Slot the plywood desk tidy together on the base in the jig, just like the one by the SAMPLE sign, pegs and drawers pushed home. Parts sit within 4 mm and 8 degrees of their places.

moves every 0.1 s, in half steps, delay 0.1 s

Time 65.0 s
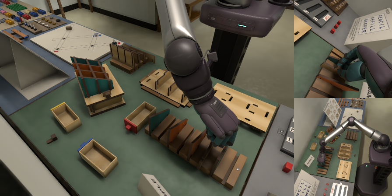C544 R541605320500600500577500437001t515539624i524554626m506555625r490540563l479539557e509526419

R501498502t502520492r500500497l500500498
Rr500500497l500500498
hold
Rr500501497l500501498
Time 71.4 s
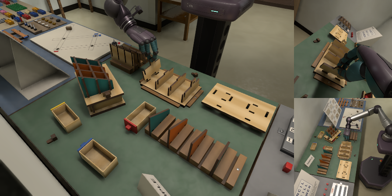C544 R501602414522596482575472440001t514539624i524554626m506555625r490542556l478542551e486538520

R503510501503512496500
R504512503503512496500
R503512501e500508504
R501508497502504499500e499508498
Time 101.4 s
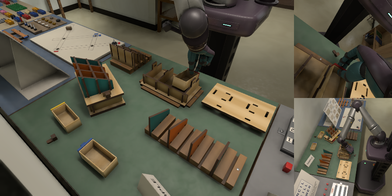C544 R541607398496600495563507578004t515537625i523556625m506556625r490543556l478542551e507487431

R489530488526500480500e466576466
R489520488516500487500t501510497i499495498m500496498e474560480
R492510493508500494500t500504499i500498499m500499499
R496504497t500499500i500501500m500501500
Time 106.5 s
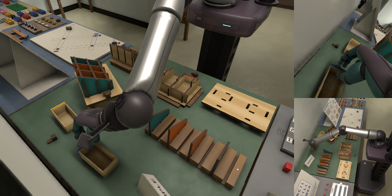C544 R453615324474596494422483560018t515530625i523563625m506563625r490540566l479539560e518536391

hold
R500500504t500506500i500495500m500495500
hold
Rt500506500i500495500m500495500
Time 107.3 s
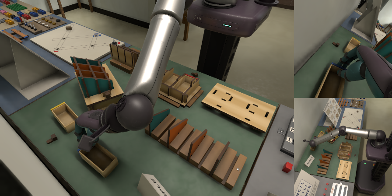C544 R453616325474596493422483560006t515536626i524557626m506557626r490540566l479539560e518537390

Rt501515495i499496498m500496498r500500497l501500497
Rt501515495i499494498m500494498
Ri499493497m499494497r500500497l501501497
Rr500500497l501500497
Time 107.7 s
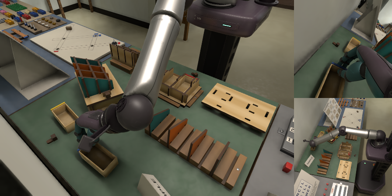C544 R453616325474596493422483560004t515538624i524558626m507557626r490540563l479539557e518537390

Rm499493497r500500497l501500498
Rr500500497l500500498
hold
Rr500501497l500500498
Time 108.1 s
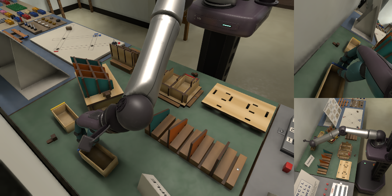C544 R453616325474596493422483560004t515538624i524557625m506557625r490540560l479539554e518537390

hold
Rl500501498
hold
Rr499501499
R502496504
Rl500501499
Rr500501499
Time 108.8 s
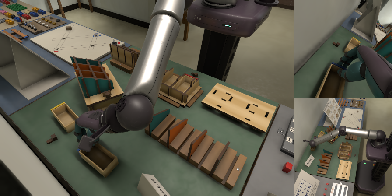C544 R453616325474596493422483560004t515538624i524557625m506557625r490541557l478541552e518537390

hold
hold
R504482507
R510462515500506500500
R525440539496520497500
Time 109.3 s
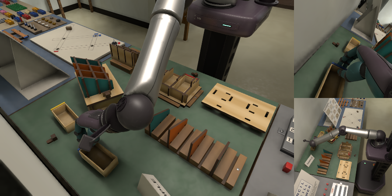C544 R453615325474596493422483560004t515538624i524557625m506557625r490542556l478541551e518536391

R546428566494536494500
R566426594491552491500
R583430615490562489500
R592438628488568490500e469398566
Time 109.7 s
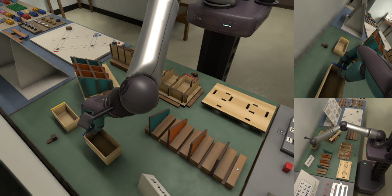C544 R459606333475597495432486572004t515538625i524557625m506557625r490542556l478541551e514524395

R598446634488572490500e473402573
R600454637486576491500
R601460639485578492500
R601466641485578492500
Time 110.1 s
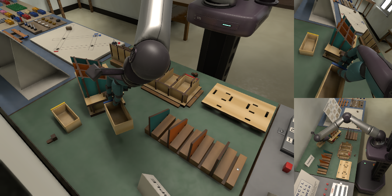C544 R474597353477597496462495593004t515538625i524557625m506557625r490542556l478541551e509507407

R604472642484578495500
R604478642483578498500
R607484643484578499500
R607490643485578501500
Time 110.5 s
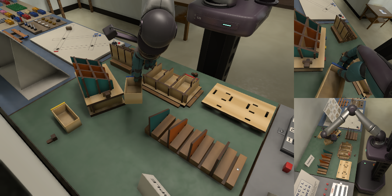C544 R490592374478597496503505600004t515538625i524557625m506557625r490542556l478541551e506494422

R606500641485578501500
R599514631486574503500
R588526616488566504500
R568536586490550503500
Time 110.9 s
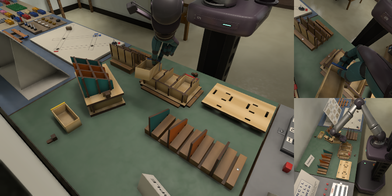C544 R506592396474597497543514589004t515538625i524557625m506557625r490542556l478541551e508482438

R545540555495532503500
R525530530t502513495i498493498m500493496r500501500
hold
R506506506499504498500
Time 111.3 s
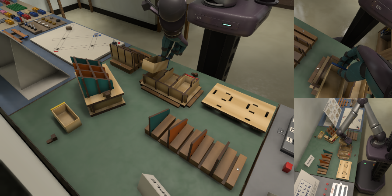C544 R514598407472596499561519577004t515538624i524557625m506557625r490542556l478541551e509480443

R502500504
hold
hold
hold
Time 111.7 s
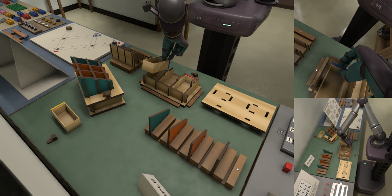C544 R515599408472596500562518576004t515537624i523557625m506556624r490543556l478541551e509480444

hold
R500500500
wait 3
R496500502511500503500
R493504504519498506500t502514496m500495498
R491506505519498506500
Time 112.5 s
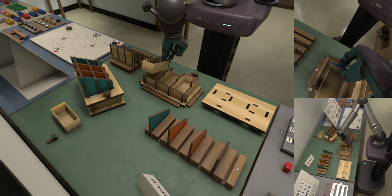C544 R515599408472596501562518576004t515537624i523557625m506556624r490543556l478541551e508481443

R492508506
R495510507
R498512505
R501514502
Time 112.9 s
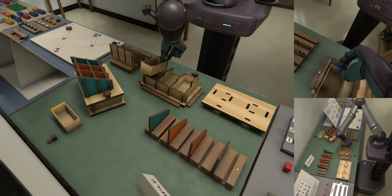C544 R513600409470595508561513578004t515537625i523557625m507556625r490543556l478541551e508483438

R503514501
R503512501499500498500
R501510502498500496500
R501506502
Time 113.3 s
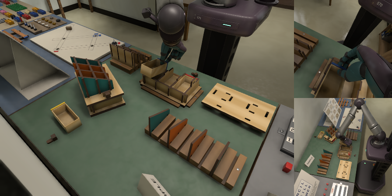C544 R513602409470595508561513578004t515537625i523557625m507556625r490543556l478541551e507485437

hold
hold
hold
R510504511498500501500
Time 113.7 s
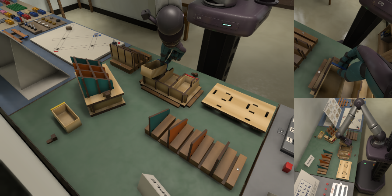C544 R513603409471595508562512578004t515537625i523557625m507556625r490543556l478541551e506485438

R519508519499498503500
R528510531
R530510536503498501500
R530512536505500497500
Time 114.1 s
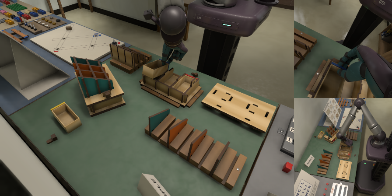C544 R515604411470595507561513578004t515537625i523557625m507556625r490543556l478541551e506485438

R526516532508500494500
R515524519516500487500
R503530505522500482500
R494532494526500477500
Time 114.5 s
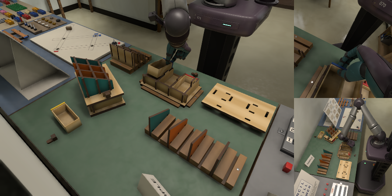C544 R520607416473596511561508579004t515537625i523557625m507556625r490543556l478541551e505486437

R492530489527500479500
R490522489519500485500
R490514489511500492500t501511496i499495498m499496498
Rt500504499i500498499m500499499
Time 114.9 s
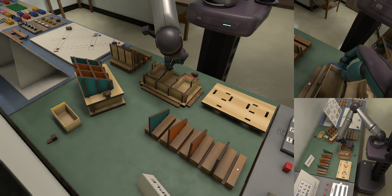C544 R519612415484596525561490579004t515537625i523557625m507556625r490543556l478541551e500497431

Rt500499500i500501500m500501500
Rt500497500i500503500m500503500
R500500500500500500500t500495500i500505500m500505500
Rt500493499i500506500m500507500r500499502l500500503
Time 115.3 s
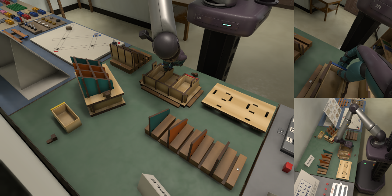C544 R518613414486595527561487578008t515535625i523559625m507558625r490543556l478541551e500499429

Rt500495499i500503500m500504500r500498506l500499503
Rt500498500r500499504l501498506
Rl500499504
Rr500500502
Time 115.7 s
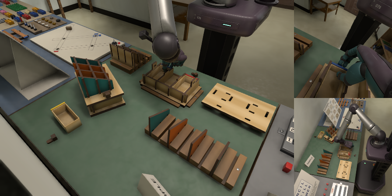C544 R518613414486595527561487578019t515530624i523564625m507564625r490541561l478540555e500499429

Rl500500502
Rr500500502
Rr500500502
Rr500500502l501500501
Rr500500502
R501496502
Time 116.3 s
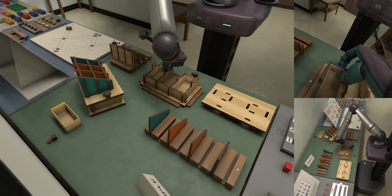C544 R518613414486595527561487578019t515530625i523563625m507564625r490541564l479540559e500499429

R501486502r500499501l500499501
R501470502r500499501
R501450502
R501436502e515458528
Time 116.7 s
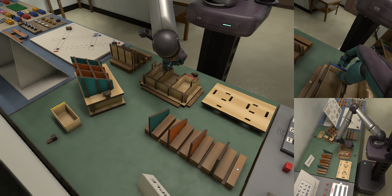C544 R518610414485595527561487578019t515530625i523563625m507564625r490540566l479539560e500498430

R501438502
R501448502
R501466502
hold
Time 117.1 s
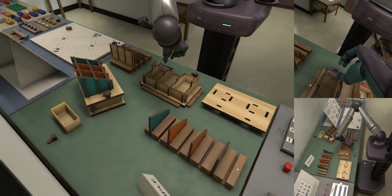C544 R518601414486595526561487578018t515530625i523563625m507564625r490540566l478539560e503492434

hold
hold
hold
B504500500
B515499500
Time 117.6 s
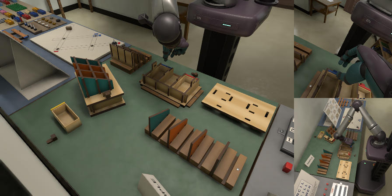C544 R518600414486595527561487578018t515530625i523563625m507564625r490540566l478539560e503490435

R500500500 B526499500
B528499500
B518500500
hold
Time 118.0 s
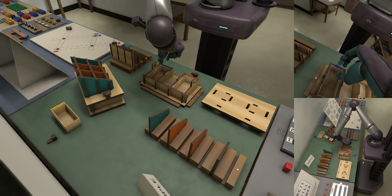C544 R512600407486595527561487578018t515530625i523563625m507564625r490540566l478539560e498490428

hold
hold
hold
hold
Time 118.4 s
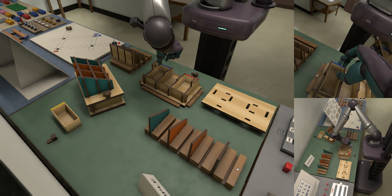C544 R512599407485595526561488578018t515530625i523563625m507564625r490540566l478539560e497490427

hold
hold
R486490496499494498500
R467482485499486498500
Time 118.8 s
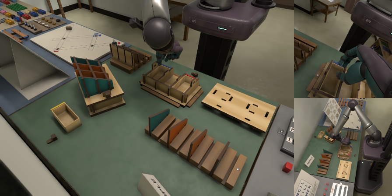C544 R511600406486595527561487578018t515530625i523563625m507564625r490540566l478539560e497490427

R438466472497474495500
R413454460496462493500
R390444450497452490500
R374440442497444490500
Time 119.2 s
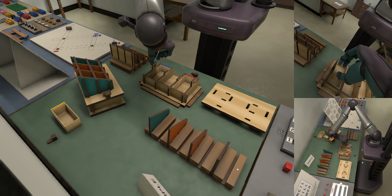C544 R501595401485596523548487587018t515530625i523563625m507564625r490540566l478539560e497489427

R364438436499440489500
R359440434499438489500
R356446433502436490500
R354452432502436490500
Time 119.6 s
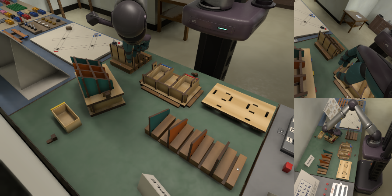C544 R480585391485597517517486597018t515530625i523563625m507564625r490540566l478539560e498489426

R353460431503436489500
R351466432503434489500
R348478431504434491500
R348492431504432491500
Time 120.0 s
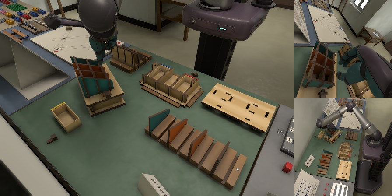C544 R456579380487598513482485597018t515530625i523563625m507564625r490540566l478539560e497493422

R350514430507434492500
R355538432507436492500
R371572439508442494500
R391600447507450496500
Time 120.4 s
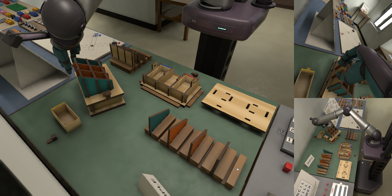C544 R433582368489599512449484584018t515530625i523563625m507564625r490540566l478539560e494503415

R420620463504462500500
R447624476503474501500
R471608488
R486584494
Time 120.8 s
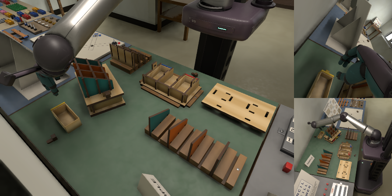C544 R420599362489598513433482572018t515530625i523563625m507564625r490540566l478539560e492520408

R496552497498496501500
hold
hold
hold
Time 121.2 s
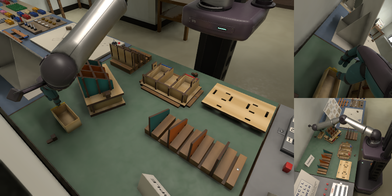C544 R419608362488598513431483570018t515530625i523563625m507564625r490540566l478539560e492527406

hold
hold
R501514502
R501530502
R501540502
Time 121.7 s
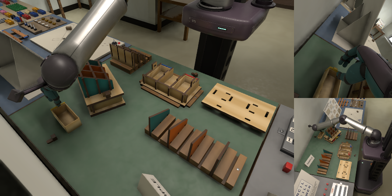C544 R419609362488598512431483570018t515530625i523563625m507564625r490540566l478539560e492528406

R501542502
R501530502
hold
hold
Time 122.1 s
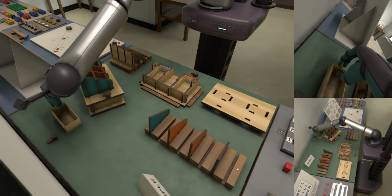C544 R418615362488598513431483570018t515530625i523563625m507564625r490540566l478539560e492532404

Rt500506500i500495500m500496501
hold
Rt500506500i500495500m500495500
Rt500506500i500495500m500494500
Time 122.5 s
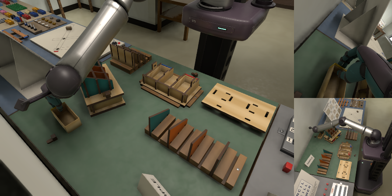C544 R418616362488598512431483570011t515534625i524560625m507561626r490540566l478539560e492533404

Rt500506500i500495500m500494500
Rt500500499i500499500m500497500
Rt501507497i499497498m499498498l500500499
Rt501512496i499495498m499496497r500500497l501501498
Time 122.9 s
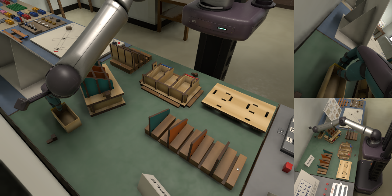C544 R418615362488598512431483570007t515535625i524557626m507557626r490540566l478539560e492533404

Rt501516495i499494498m499495497l501500497
Ri499494498m500494497r500500497l501501497
Rr500500497
Ri499493497r500500497l501500498
Rr500500497l500500498
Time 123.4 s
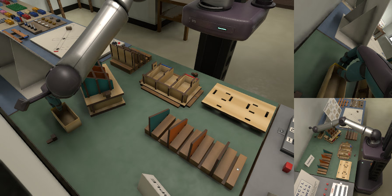C544 R418616362488598512431483570004t515538625i524557626m506557625r490540562l479540556e492533404

hold
Rr500501497l500500498
R501494502
R501480502l500501498
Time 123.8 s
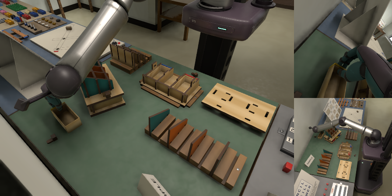C544 R418616362488598512431483570004t515538625i524557625m507557625r490540559l479540554e492533404

R501460502r499501498
R501432502
R504408503
R503388501t502514495i498494498r500502499l500501499
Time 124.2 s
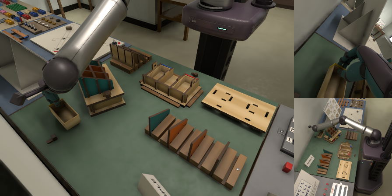C544 R418609362488598512431483570004t515537625i524557625m507557625r490541556l478541552e492529405

R503382501500502500500
R501380502
R501380502
R502380504
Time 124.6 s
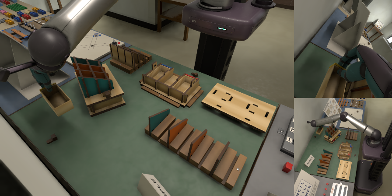C544 R418591361488598512431482571004t515538625i523557625m506557625r490543556l478542551e492519408

R502384504
R502402504
R501424502
R501454502
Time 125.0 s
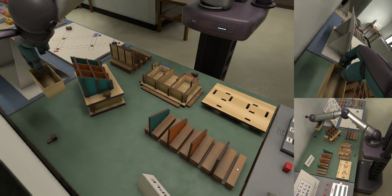C544 R418575362488598513432482571004t515538625i523557625m506557625r490543556l478542551e494510410

hold
hold
hold
hold
B498502500
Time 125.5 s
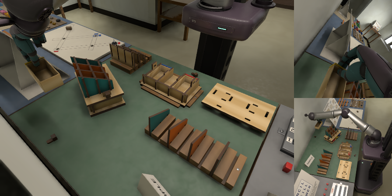C544 R418570362488598513432483571004t515538625i523557625m506557625r490543556l478542551e495508410

B492507500
B483514500
B473522501
B465529501
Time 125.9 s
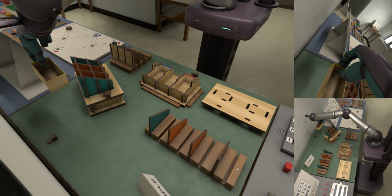C544 R424570363488598513432483571004t515538625i523557625m506557625r490543556l478542551e499507411

B459534501
B454538500
B451541500
R503498501 B449543501
